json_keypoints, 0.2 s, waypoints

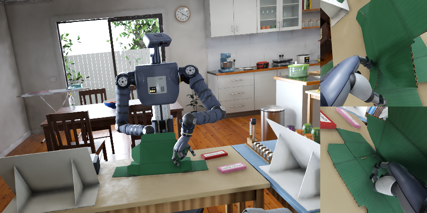R 401 15 -3, 17 11 -98, 86 48 20, 0, tips 33 78 94, 29 110 121, 5 41 64, -10 37 59, -22 38 55. L 500 141 62, -9 31 -95, -30 90 33, 88, tips 15 5 125, 24 -98 125, 6 -99 125, -10 -40 66, -22 -39 60. Base. Camera 1850 113 659, -98 -6 -21, -4 99 -9
{"right": {"points": [380.5, 2.1, 114.0, 392.7, 10.3, -5.5, 409.8, 19.8, -1.4], "thumb": [32.9, 77.7, 94.4], "index": [29.1, 109.8, 121.4], "middle": [5.4, 40.6, 64.3], "ring": [-10.1, 37.5, 58.6], "little": [-21.9, 37.7, 54.8]}, "left": {"points": [510.4, 103.6, 175.1, 483.7, 189.8, 79.2, 516.0, 92.7, 44.0], "thumb": [15.1, 4.7, 124.7], "index": [23.9, -98.2, 124.7], "middle": [6.2, -98.6, 125.5], "ring": [-9.7, -40.5, 66.3], "little": [-21.7, -38.6, 59.7]}, "base": [0.0, 0.0, 0.000]}

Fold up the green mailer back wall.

{"right": {"points": [383.5, 3.7, 101.8, 390.1, 7.0, -18.3, 407.4, 16.7, -15.5], "thumb": [32.9, 77.7, 94.3], "index": [26.8, 94.7, 125.4], "middle": [5.4, 40.4, 65.1], "ring": [-10.2, 37.5, 58.3], "little": [-22.1, 37.1, 55.5]}, "left": {"points": [513.7, 81.5, 161.4, 475.3, 181.9, 85.3, 507.9, 93.9, 30.4], "thumb": [15.0, 4.0, 124.4], "index": [34.7, -100.2, 124.0], "middle": [6.3, -98.7, 125.5], "ring": [-9.8, -40.4, 66.0], "little": [-21.5, -38.6, 59.7]}}
